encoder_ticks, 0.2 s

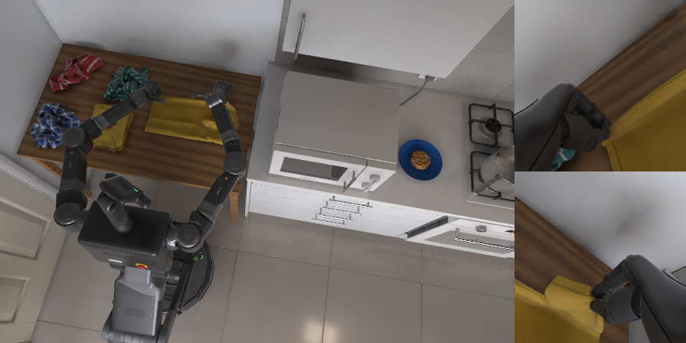R joints 99 24 -86 53 62 -54 37, 775 -188 883, 15 0 -99, 99 1 15, 0, tips 15 38 124, 22 51 126, 6 51 126, -13 47 122, -27 49 109. L joints 93 21 -84 63 48 -58 52, 746 119 833, 15 0 -99, -99 0 -15, 0, tips 15 -38 125, 21 -51 126, 5 -50 126, -13 -47 122, -28 -49 109. Torso joints 178. Base. Camera -137 -441 2441, 34 1 -94, 16 -99 5
3180,2316,1068,2655,2754,1434,2469,0,15,38,124,22,51,126,6,51,126,-13,47,122,-27,49,109,3104,2283,1097,2760,2597,1389,2635,0,15,-38,125,21,-51,126,5,-50,126,-13,-47,122,-28,-49,109,178,0,0,2048

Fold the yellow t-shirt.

3179,2309,1070,2640,2756,1438,2461,0,20,75,104,19,27,115,5,40,119,-13,47,122,-27,49,109,3105,2276,1099,2746,2598,1393,2629,0,20,-77,103,19,-27,114,5,-37,119,-13,-47,122,-28,-50,109,178,-3,1,2048
